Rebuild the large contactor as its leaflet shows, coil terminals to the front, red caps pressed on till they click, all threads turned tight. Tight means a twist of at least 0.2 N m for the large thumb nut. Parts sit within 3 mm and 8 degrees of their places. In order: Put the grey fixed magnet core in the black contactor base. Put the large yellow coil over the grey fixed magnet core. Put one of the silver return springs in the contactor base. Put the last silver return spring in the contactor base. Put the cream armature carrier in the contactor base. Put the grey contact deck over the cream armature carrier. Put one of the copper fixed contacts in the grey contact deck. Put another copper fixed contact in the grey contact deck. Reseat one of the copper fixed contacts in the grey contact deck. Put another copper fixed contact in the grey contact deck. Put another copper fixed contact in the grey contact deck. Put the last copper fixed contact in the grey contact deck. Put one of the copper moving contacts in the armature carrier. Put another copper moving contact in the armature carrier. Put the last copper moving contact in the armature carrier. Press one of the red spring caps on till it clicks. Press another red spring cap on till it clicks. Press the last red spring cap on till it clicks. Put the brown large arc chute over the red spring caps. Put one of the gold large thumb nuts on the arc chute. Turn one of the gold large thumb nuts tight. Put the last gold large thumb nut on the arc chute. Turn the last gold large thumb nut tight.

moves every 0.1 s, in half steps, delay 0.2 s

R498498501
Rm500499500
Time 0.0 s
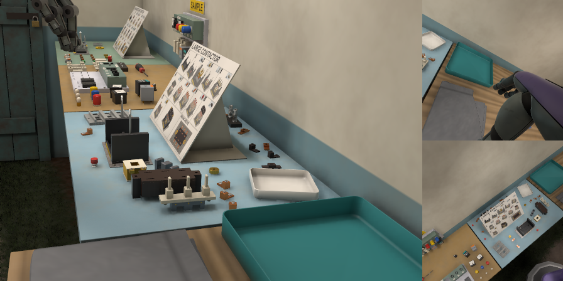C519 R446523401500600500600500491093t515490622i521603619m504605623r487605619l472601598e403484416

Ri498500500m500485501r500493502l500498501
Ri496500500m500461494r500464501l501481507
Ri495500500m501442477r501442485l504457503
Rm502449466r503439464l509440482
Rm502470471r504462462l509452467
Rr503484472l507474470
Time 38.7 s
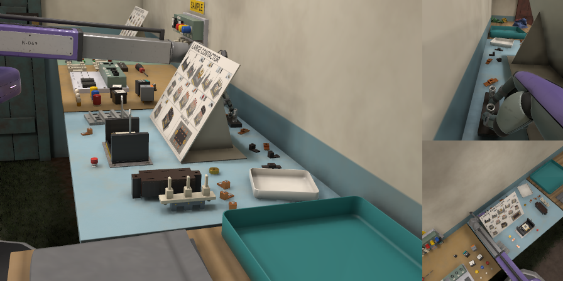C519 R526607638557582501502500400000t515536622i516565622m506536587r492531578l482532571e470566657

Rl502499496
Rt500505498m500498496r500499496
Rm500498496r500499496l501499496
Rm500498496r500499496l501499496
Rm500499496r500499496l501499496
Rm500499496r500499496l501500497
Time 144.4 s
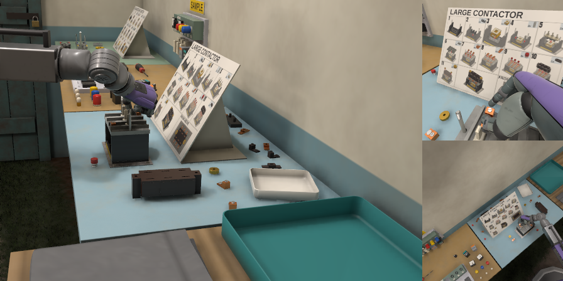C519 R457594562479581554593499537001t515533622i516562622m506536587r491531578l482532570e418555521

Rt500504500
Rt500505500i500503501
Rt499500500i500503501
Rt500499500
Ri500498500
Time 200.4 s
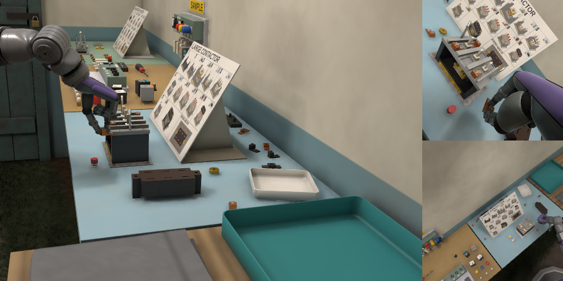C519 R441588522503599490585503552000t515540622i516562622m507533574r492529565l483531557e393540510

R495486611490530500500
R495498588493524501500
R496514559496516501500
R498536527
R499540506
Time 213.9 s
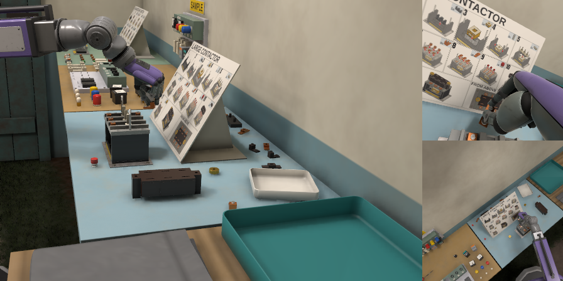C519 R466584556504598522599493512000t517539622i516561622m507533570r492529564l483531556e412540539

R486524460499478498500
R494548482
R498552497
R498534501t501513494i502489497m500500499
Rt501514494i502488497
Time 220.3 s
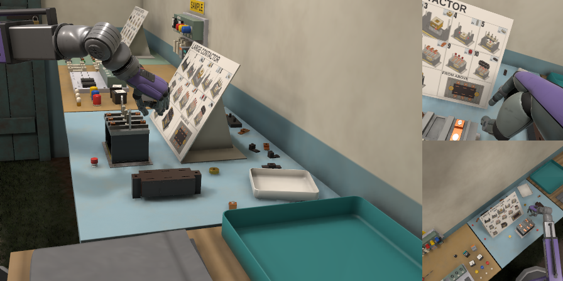C519 R474586529500593537600502495007t515529622i516566623m507537586r492531578l482532569e424543517

R571534399504582499500
R569534400504582499500
R571534402504582499500
R571536402503582498500
R573534402502582496500
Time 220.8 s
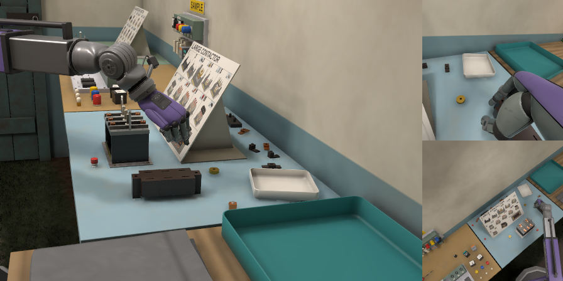C519 R493595504524591534574505433007t515530622i516566623m507537586r492531578l482533570e437551512

R570538407502580496500
R565550414502574496500
R555552424501564494500
R543544441499550496500
R527528463500532497500
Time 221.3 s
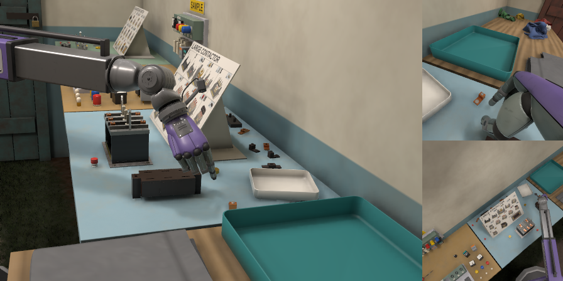C519 R511605481543589516519508402007t515530622i516566623m507537586r492531578l482533570e459560508

R511512484499516498500
hold
hold
hold
R513506500
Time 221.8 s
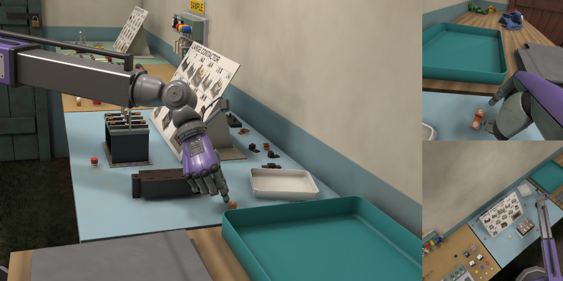C519 R516610474547588507500508400007t515530622i516566623m507537586r492531578l482533570e465564507

R523512500
R524514499500498500500
R516514501
R507516499
R500518500t500502500i499502500
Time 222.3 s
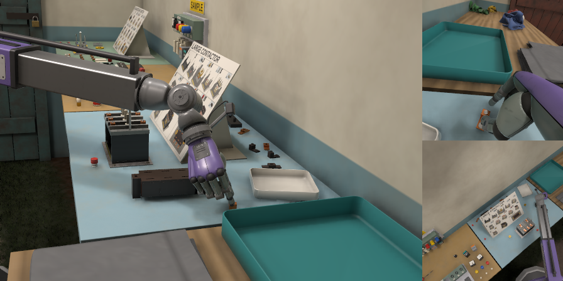C519 R520613474547588507500507400007t515530622i516566623m507537586r492531578l482533570e470567506

Rt500505500i500499500
R497504500
Rt500505500
Rt499505500i500497500
Ri500496499
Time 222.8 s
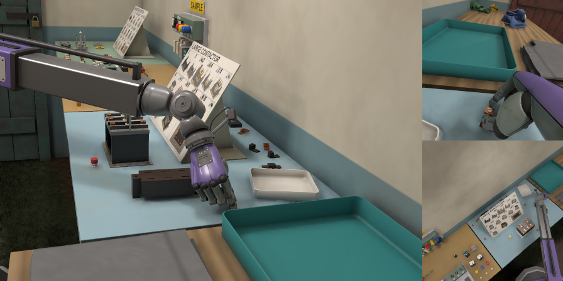C519 R521616474547588507500507400004t516533622i516565623m507537586r492531578l482533570e470569507

Rt499504499i500496499
Rt499498500
Rt499502499i500503501
Rt499508497i500497500m500499498r500499497l501499498
Rt500514495i501491498m500498496r500499496l501499496
Rt500514494i501488497m500498496r500499496l502499496
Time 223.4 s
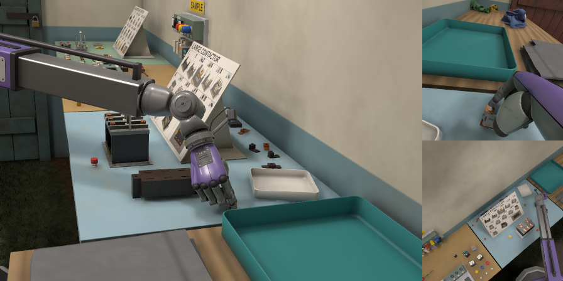C519 R521616474547588507500508400000t516536622i516563622m507537586r492531578l482533570e470569506

Rt500509497i501491498m500498496r500499496l502499496
Rt500505499i501496499m500498496r500499496l501500496
Rm500498496r500499496l501499496
Rm500499496r500499496l501500497
Rm500499496r500499496l500500497
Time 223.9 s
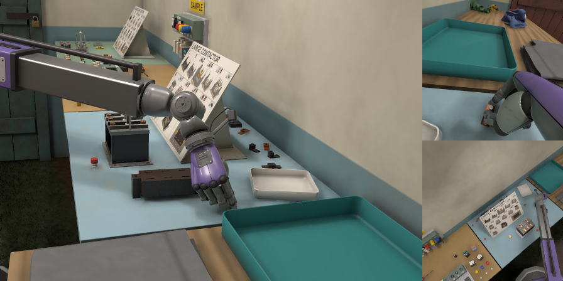C519 R521616474547588507500507400000t516539621i516562622m507534581r492530572l483531563e470569507

hold
R499488498i500495499m500499496r500500497
R499468498
R490452510500494500500
R477448528499480498500i501494499m500500499r500501498l501500501
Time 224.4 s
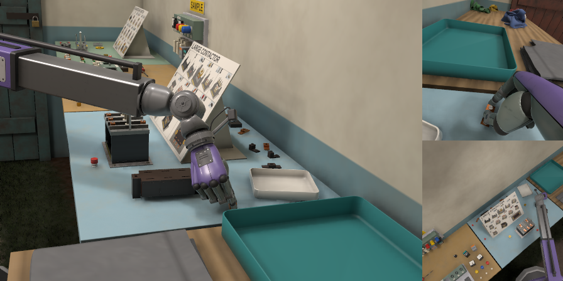C519 R521614474547588507500507400000t516540621i516563622m507533575r492529568l483531559e470567506

R458450550498464497500
R442450568498450494500
R432452581497440492500t501507498i501493499m500500499r499500497
R426456588498436491500t501508497i501491498m500500498l500500499
R425462592498432491500t501510496i501490497m500500497r500500496
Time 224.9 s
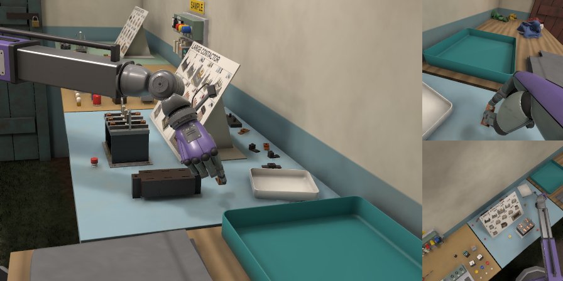C519 R510602487545587520532505405000t516540621i516563622m507533574r492530567l483531559e452558511

R423464593500432490500t502511495i502488497m500500497l501500499
R423466593501430492500t502512495i502487497r500500497l501500499
R426466593503430490500t502513495i502486497
R427466592504430492500t501512495m500500499
R427466592504430492500
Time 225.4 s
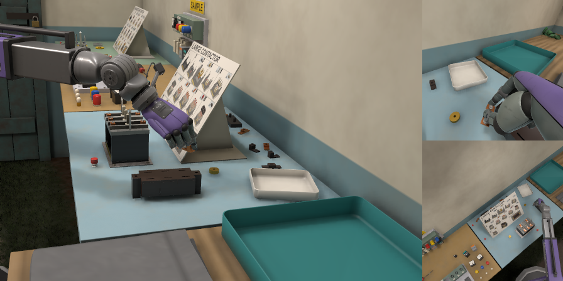C519 R492594511533585541578500438000t516540621i516562622m507533571r492529564l483531557e428553515

R427466592507430492500t501514494
R427466595507430492500
R427466595508430494500
R429466594509432495500
R435468586509438495500
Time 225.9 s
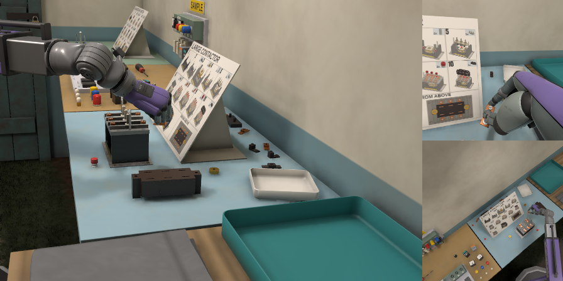C519 R473586535509582556599495490000t516540621i516561622m507533570r492529564l483531557e417549516

R445468576508446497500
R459488555506458498500
R475518532506472501500
R487544515504486502500
R495552504
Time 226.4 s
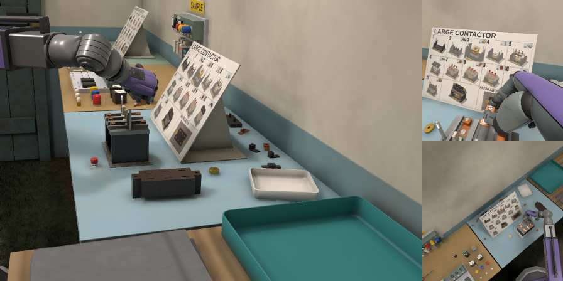C519 R460583551488579560595492530000t516540621i516561622m507533570r492529564l483531557e417548520

R497544500t502512495i502490498
Rt502513494i502489497
Rt502512495i501490498
R500498500t501507498i500494499
Rt500504499i500495499m500500501l501500501
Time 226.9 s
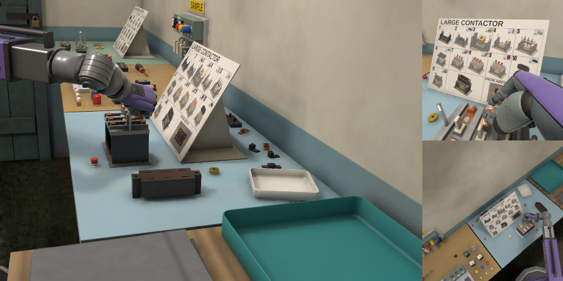C519 R460591552486579560595492532000t517540621i516562622m507533570r492529564l483531557e418555519

Rm500500502r499500500l501500502
Rt501506498m500500503l501500503
R499500498498502497500r500500501
R496502498497504492500
R496506498497504492500
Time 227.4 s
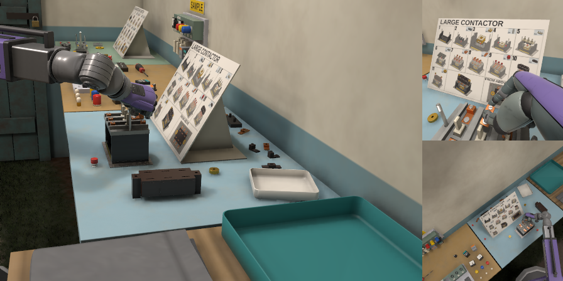C519 R460591552487579560595492531000t517539622i516562622m507533573r492529566l483531558e418556520

R497508500
R499508498500500497500
hold
R496500498
R494500499
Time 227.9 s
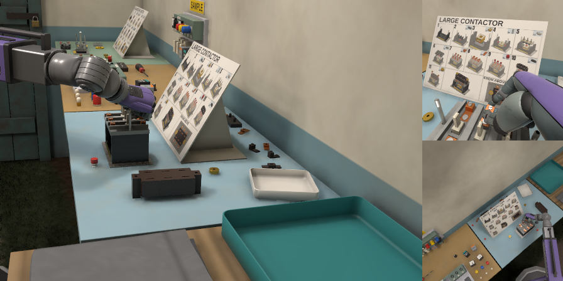C519 R460593552491580559595489530000t517539622i516562622m507533573r492529566l483531559e416557520

R494500499498500507500
R500502500494498518500
R504502499495498519500
R505502496496498511500
R502498496493500501500
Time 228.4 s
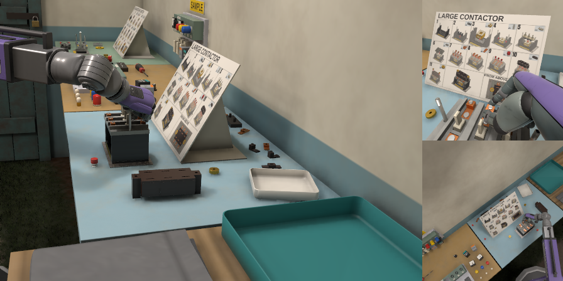C519 R459594552484581557595498531000t517540622i516563622m507533573r492529566l483531559e419556521

R498498501484500495500
R498500507477500493500
R496502508477500493500
R498502507482500494500
hold
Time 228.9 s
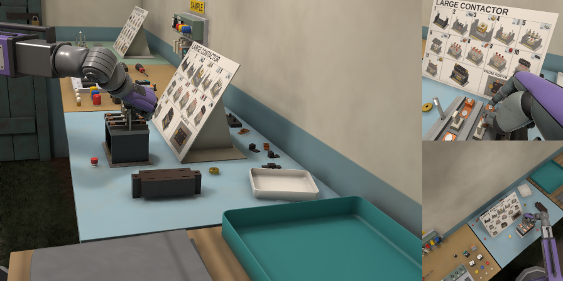C519 R460594552486588545595499531000t517540622i516563622m507533573r492529566l483531559e418552525

hold
Rt499507497i501494499
Rt499509496i501492498m500500499r499500497l501500500
Rt500507497i501494499r500500498
Rt500502500i500498500r500500499l501500500
Rt500499500i500501500m500500501r500500501l500500501
Rm500500501
Rt500499500i500501500
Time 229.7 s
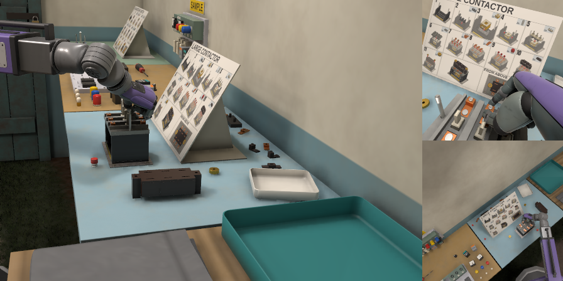C519 R460595552487590542595499531000t517539622i516563622m507533573r492529566l483531558e417552527

Rt500498500i500501500
Rt500496500i499503500
Rt500495500i499503500
Rt500494501
Ri500501500
Rt499494502i500499500
R500498500
R504498502t499494502
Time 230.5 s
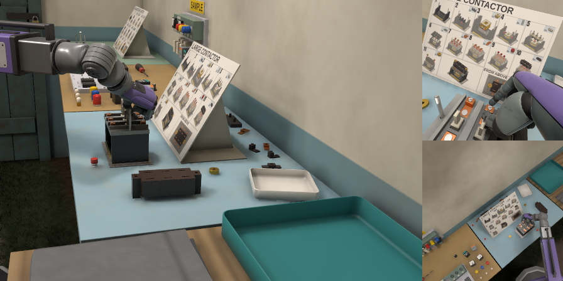C519 R460595552487590542595499531000t518537621i515566623m507533573r492529567l483531559e417552527

Rt499494502i500499500
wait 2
Rt500496501
hold
R497488500t499491501i499502500m500501503r500500503l500500502
R497466500t498489501i500502500r499502505l500500505
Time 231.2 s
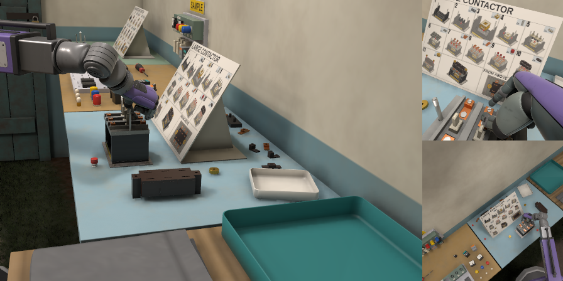C519 R461594553487590542595499531000t517534622i515565623m507533573r492529567l483531559e418552527

R497440500t498490501m500500507r499501506l500501509
R500422503t498496500i500501500m500501507r499502505
R512424521494498499500t499502499m500501504
R528438552486494495500t500504499m500501503r500501503
R542448579478490494500m499501503l500501502
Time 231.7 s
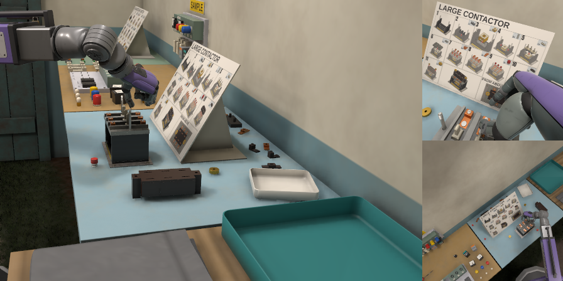C519 R461581554487590541595499531012t515524622i515567623m507534581r491531575l482531567e418540529

R549446596473488491500t500502500l500501502
R554442602471486489500m500501503r500500501l500501502
R554440605473486488500t500501500m500501503
R554438605473488488500l500500502
R554438605472488487500
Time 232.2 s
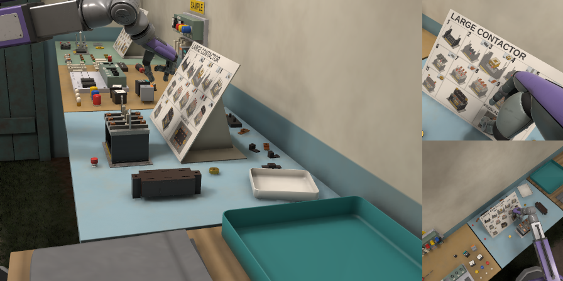C519 R474568576491598518591501541009t515528622i515567623m506535585r492532578l482532569e430525553

R553440603472486487500
R553440603473486485500
R552440602473488485500
R552436602475488484500
R554444605474486482500
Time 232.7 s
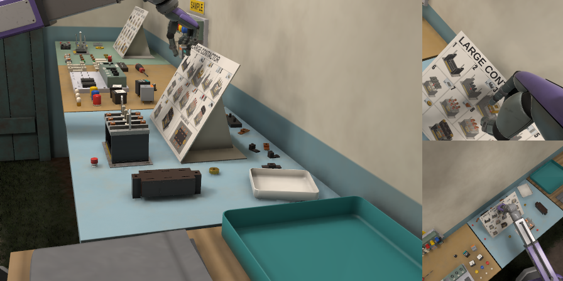C519 R486555599500600496587502550009t515528622i515567623m506536587r491532578l482532570e440512577

R556460608474486482500
R557478613471486482500
R557490613471486479500
R554512608472486481500
R549542599475486481500
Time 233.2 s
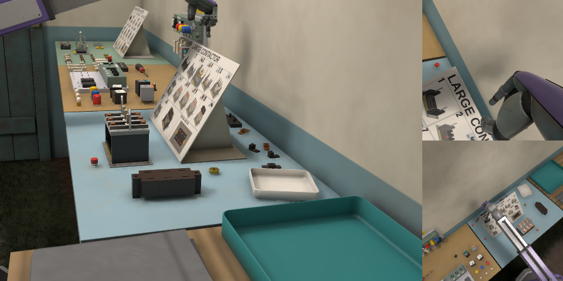C519 R503545628517594471580504559009t515528622i515567623m506536587r491532578l482532570e452502615

R545572587479488483500
R539592576482490484500
R536602569485490484500
R533606565486490485500
R527606555487492487500
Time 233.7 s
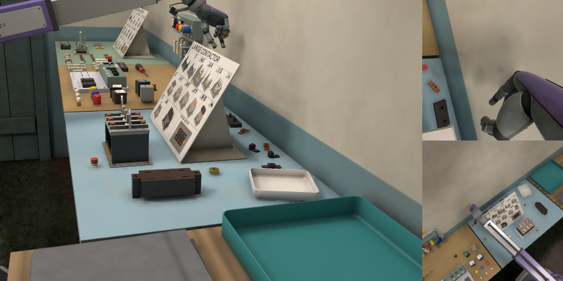C519 R515561649533584456575505566009t515528622i515567623m506536587r491532578l482532570e458520639

R520606535491494492500
R508612517496496495500
R500620500
R496622495502500499500
R498620494
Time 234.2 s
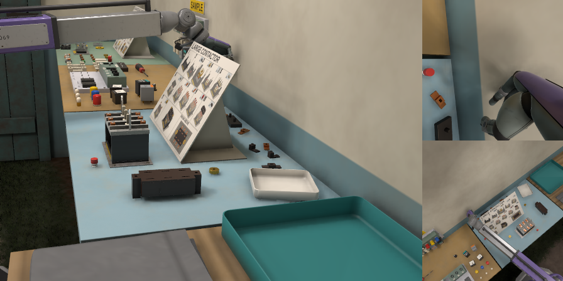C519 R520586658540578452572506569009t515528622i515567623m506536587r491532578l482532570e460541648

R498600497
R498578497
R498548497
hold
hold
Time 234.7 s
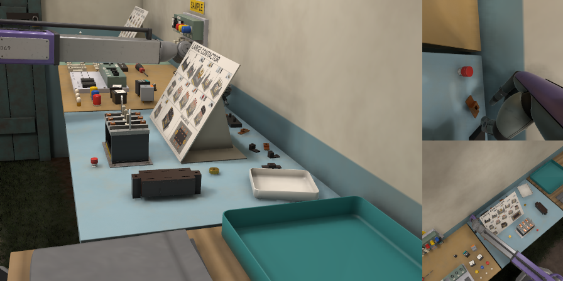C519 R520611658540578452572505569009t515528622i515567623m506536587r491532578l482532570e460564648

hold
hold
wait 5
R492506503
R489514506
R489522506
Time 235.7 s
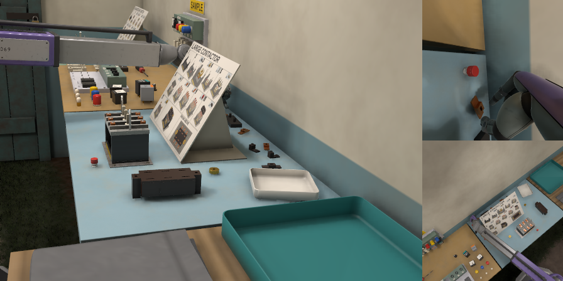C519 R519613658540579453572505569009t515528622i515567623m506536587r491532578l482532570e460567647

R496520501t500501500i500501500
R499512498t500505500i500497500
R498504497i500498500
Rt500504500i500497500
Rt500504500i501497500
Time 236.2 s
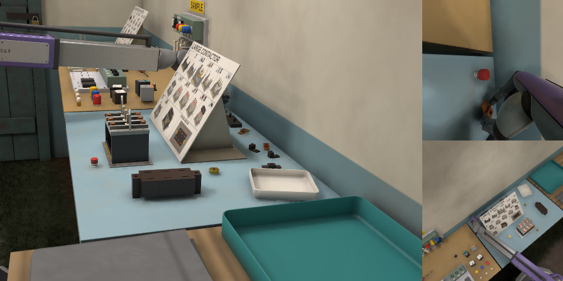C519 R518617659540579453572505569004t515531622i515565623m506536587r491532578l482532570e459571648

Rt500504500i501495499
Rt500504500i501495499
Rt500500499i499500500
Rt500505497i500495499m500500499r500499498l501500499
Rt501511496i501489498m500498496r500499496l501499497
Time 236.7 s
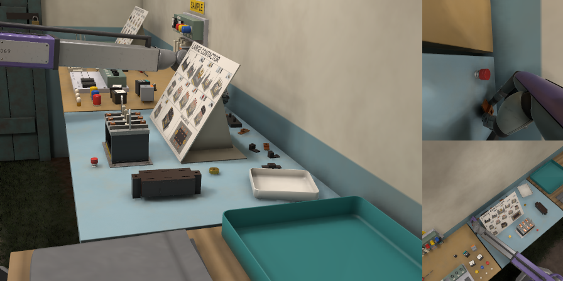C519 R518617659540579453572505569000t515534622i516563622m506536587r491532578l482532570e459571648

Rt501510497l502499496
Rt501504499i501494499m500498496r500499496l502499496
Rt501505498i501496499m500498496r500499496l502500496
Rm500498496r500499496l501499496
Rm501499496r500499496l501500497
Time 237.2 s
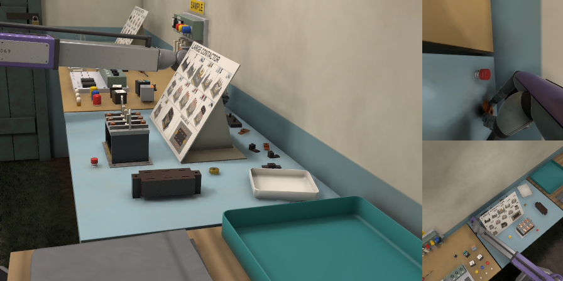C519 R518617659540579453572505569000t515534622i516561622m506533582r492530574l483531565e459571648

Rm501499496r500499496l500500498
R499486498
R499468498m500500497r500500496l500501499
R499440498
R499410498500498500500
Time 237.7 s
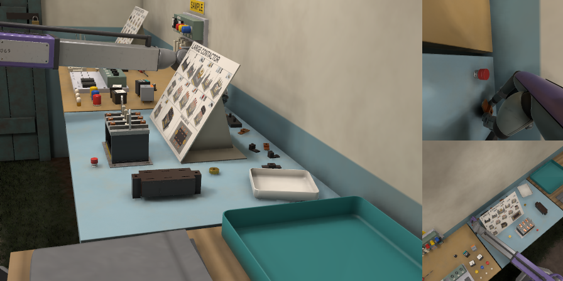C519 R518615659540579453572505569000t515534621i516562622m507532576r492529569l483531561e459569648

R497386500500496500500
R497372500500496500500
R498368497500496500500
R499366498500494500500
R495376494502480499500
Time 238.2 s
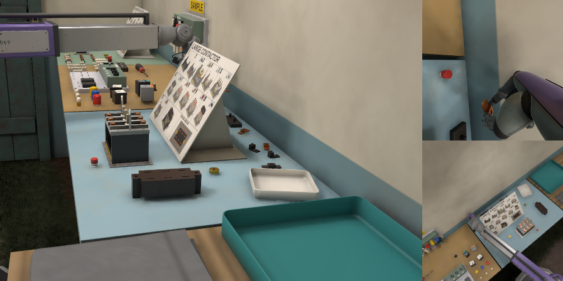C519 R518589659541579454570505571000t515534621i516562622m507532575r492529568l483531560e459546647

R489396486502458499500
R480408465502438499500t501507498i500495499m500501499r500500497l501500500
R470406445503428498500t501508498i501493499m500500498l501500499
R458402424504430499500t501510497i501492498m500500497r500500496l501500498
R450404410504438499500t501511496i501490497m500500497
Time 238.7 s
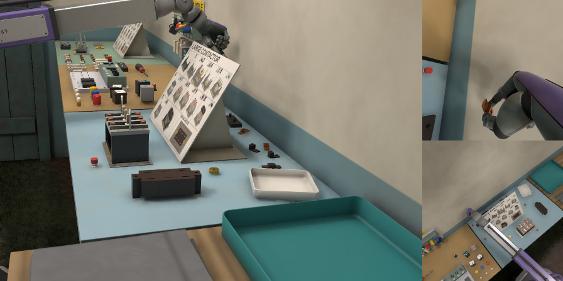C519 R515563654555579472540505592000t515535621i516561622m507533574r492529567l483531559e457524630

R446420398504448499500t501512496i501488497m500500497r500500497
R441436389503454500500t502513495i502487497
R436460382501462502500
R432482378501468502500t501515495i502485496r499500498
R432504378501472502500i502486496
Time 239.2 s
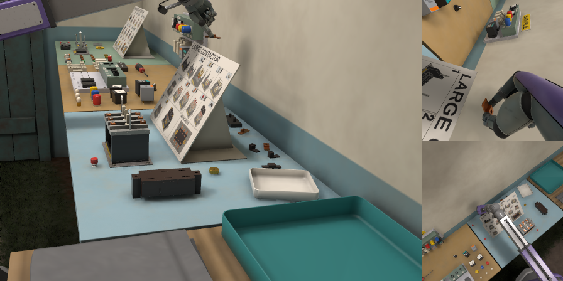C519 R504545633562578499499502600000t516535621i516561622m507533570r492529565l483531557e453511603

R432522378501476502500
R436536382501482502500
R436548385501486502500
R437552387500488503500
R437552387500488503500
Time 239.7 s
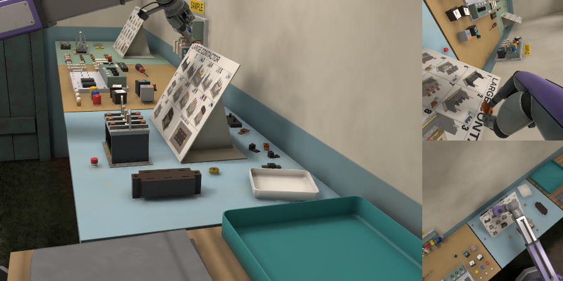C519 R487550602561578513478501597000t515534622i516560622m507532570r492529565l483531557e441515568

R437548387500490503500
R436546385498492501500
R435546384498494501500t503516494i502488497
R436544385500496503500
R437544387500496503500
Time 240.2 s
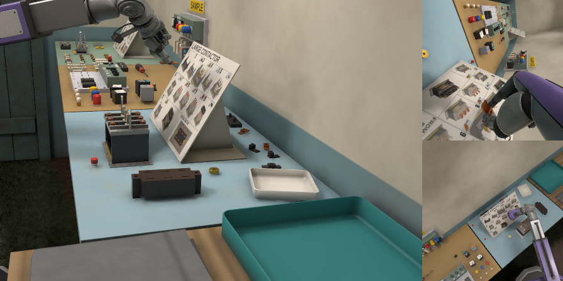C519 R471562575560578519470501595000t515534622i516560622m507532570r492529565l483531557e428526543

R436542385
R438538388497498502500
R440532394
R450536413t503517494
R463548440
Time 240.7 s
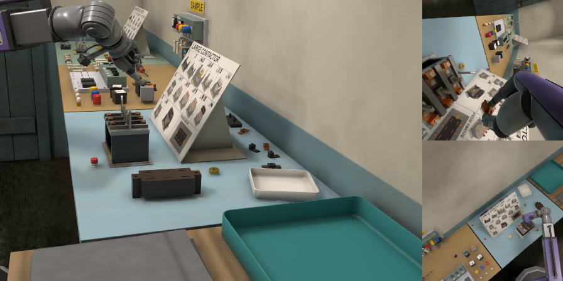C519 R456571548559578520467501594000t515534622i516560622m507532570r492529565l483531557e416534521

R481558469
R493562488
R499550498
hold
hold
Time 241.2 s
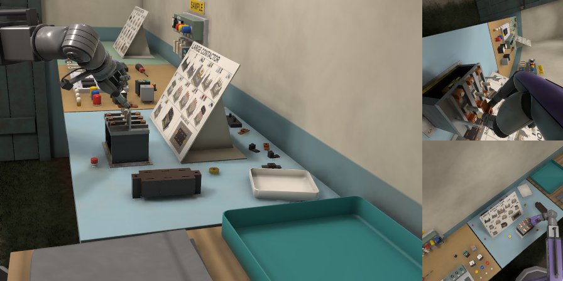C519 R452584540559579520467501594000t516534622i516560622m507532570r492529565l483531557e412544515

R497498500500500500500t501512495i500493498l501500500
Rt501508497i500497499
Rt501509497m500500502r500500499l500500502
R497502500499504496500
R497506502499506493500i501495499m500500503r500501500l501500503
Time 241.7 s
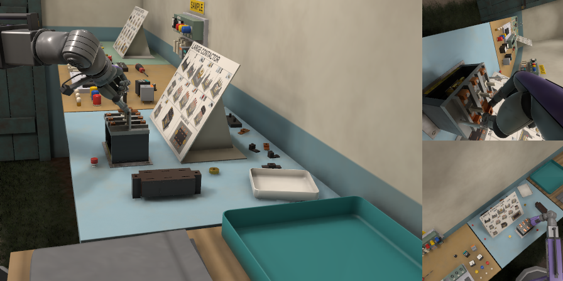C519 R452585540558579520467501594000t516535622i516562622m507532571r492529564l483531557e412545515

R497510502499506493500
R498510501
R499508498t500506498i501493499r499500500
R499508498
R497510500
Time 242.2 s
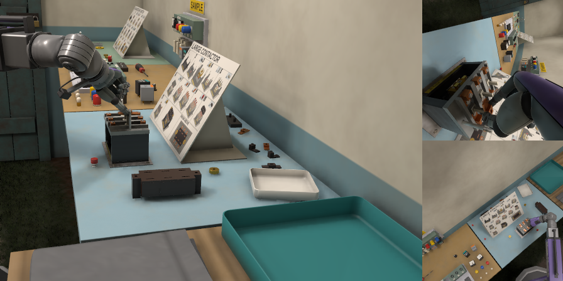C519 R452587540562576517471502596000t516536622i516563622m507532573r492530566l483531559e409547516

R498510501
R498508501
R500508500
R499508498
R499508498
